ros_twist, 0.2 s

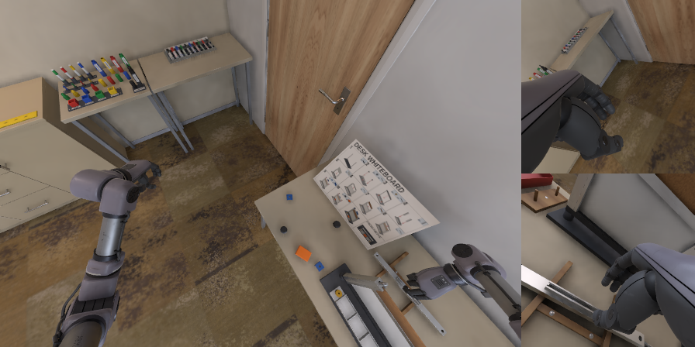R 139 -592 88, -2 5 -100, -51 86 5, 37, tips 15 21 124, 23 73 125, 5 73 126, -11 40 66, -27 38 59. L 501 400 286, 1 0 -100, -100 0 -1, 33, tips 15 -22 124, 23 -71 126, 5 -71 126, -11 -40 66, -27 -38 59. Base. Head 0 63. Camera 223 0 885, 45 0 -89, 0 -100 0

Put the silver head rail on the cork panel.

right_twist: {linear: {x: -0.074, y: -0.047, z: -0.040}, angular: {x: -0.02, y: -0.02, z: 0.14}}
right_gripper: {position: 0.037}
right_thumb: {thumb_x: 0.000, thumb_y: 0.000, thumb_z: 0.000}
right_index: {index_x: 0.000, index_y: 0.000, index_z: 0.000}
right_middle: {middle_x: 0.000, middle_y: 0.000, middle_z: 0.000}
right_ring: {ring_x: 0.000, ring_y: 0.000, ring_z: 0.000}
right_little: {little_x: 0.000, little_y: 0.000, little_z: 0.000}
left_twist: {linear: {x: 0.000, y: 0.000, z: 0.000}, angular: {x: 0.00, y: 0.00, z: 0.00}}
left_gripper: {position: 0.034}
left_thumb: {thumb_x: 0.000, thumb_y: 0.000, thumb_z: 0.000}
left_index: {index_x: 0.000, index_y: 0.000, index_z: 0.000}
left_middle: {middle_x: 0.000, middle_y: 0.000, middle_z: 0.000}
left_ring: {ring_x: 0.000, ring_y: 0.000, ring_z: 0.000}
left_little: {little_x: 0.000, little_y: 0.000, little_z: 0.000}
cmd_vel: {linear: {x: 0.000, y: 0.000}, angular: {z: 0.00}}
head: {pan: 0.00, tilt: 0.00}
